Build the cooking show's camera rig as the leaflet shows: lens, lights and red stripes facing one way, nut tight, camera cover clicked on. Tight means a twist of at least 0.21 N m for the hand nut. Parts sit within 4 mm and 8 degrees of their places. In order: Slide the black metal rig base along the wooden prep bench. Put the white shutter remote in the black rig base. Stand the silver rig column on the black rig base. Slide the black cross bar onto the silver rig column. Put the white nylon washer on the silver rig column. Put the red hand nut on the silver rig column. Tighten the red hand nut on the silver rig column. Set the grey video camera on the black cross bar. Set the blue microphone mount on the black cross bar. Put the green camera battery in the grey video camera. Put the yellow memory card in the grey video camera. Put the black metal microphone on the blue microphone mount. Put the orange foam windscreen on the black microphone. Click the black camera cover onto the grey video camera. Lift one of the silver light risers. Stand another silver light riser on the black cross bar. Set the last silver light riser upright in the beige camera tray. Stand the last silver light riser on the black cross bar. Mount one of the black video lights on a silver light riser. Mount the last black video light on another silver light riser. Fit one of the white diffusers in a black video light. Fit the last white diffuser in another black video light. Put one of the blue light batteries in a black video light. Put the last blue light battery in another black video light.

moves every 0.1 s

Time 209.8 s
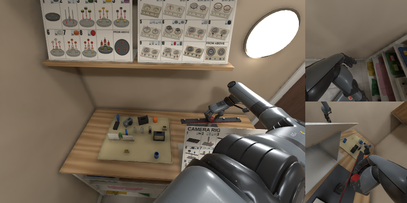C542 R601650372501600499400501507021t517529623i525564623m506568624r487542557e604578292 L409733217542560568581441503096t517513622i529394623m506393625r482393621e466622169 E460542

R499498501500522500500
R500498501500522500500
R500498502501522500500
R500498502501522500500
R501498501500522500500
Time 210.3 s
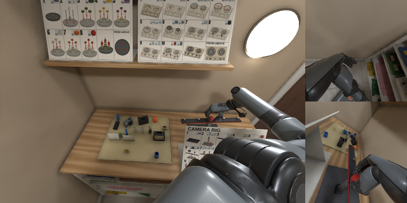C542 R600650372500600499412500548021t517529623i525564624m506568624r487542557e608577281 L409733217542560568581441503096t517513622i529394623m506393625r482393621e466622169 E460542

R501499502500522499500
R501499502501523499500
R501498501501523500500
R501499502500522500500e503497484
R501499502500522500500e500506484
